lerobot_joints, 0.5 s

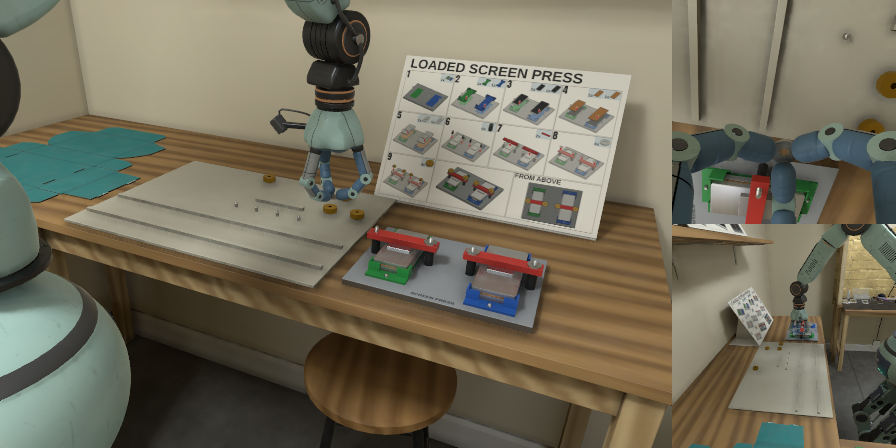R joints 18 34 105 4 35 -2, 457 -153 86, 1 0 -100, 94 -33 0, 14, tips 0 -15 132, 13 7 133, -12 7 133. Torso joints 289. Base. Camera -289 -496 424, 83 37 -42, 42 -91 3
{"j1.pos": 18.0, "j2.pos": 33.6, "j3.pos": 104.6, "j4.pos": 4.3, "j5.pos": 35.0, "j6.pos": -2.2, "grip.pos": 10, "thumb_x.pos": 0.0, "thumb_y.pos": -15.2, "thumb_z.pos": 132.2, "index_x.pos": 13.2, "index_y.pos": 7.3, "index_z.pos": 132.6, "middle_x.pos": -12.3, "middle_y.pos": 6.9, "middle_z.pos": 132.6, "t1.pos": 289.4, "forward.pos": 0.0, "left.pos": 0.0, "turn_left.pos": 0.0}

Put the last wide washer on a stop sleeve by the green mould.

{"j1.pos": 26.9, "j2.pos": 36.9, "j3.pos": 100.0, "j4.pos": 5.8, "j5.pos": 36.2, "j6.pos": -12.3, "grip.pos": 0, "thumb_x.pos": 0.0, "thumb_y.pos": -13.2, "thumb_z.pos": 131.1, "index_x.pos": 8.1, "index_y.pos": 4.9, "index_z.pos": 129.4, "middle_x.pos": -7.4, "middle_y.pos": 4.2, "middle_z.pos": 129.4, "t1.pos": 289.4, "forward.pos": 0.0, "left.pos": 0.0, "turn_left.pos": 0.0}
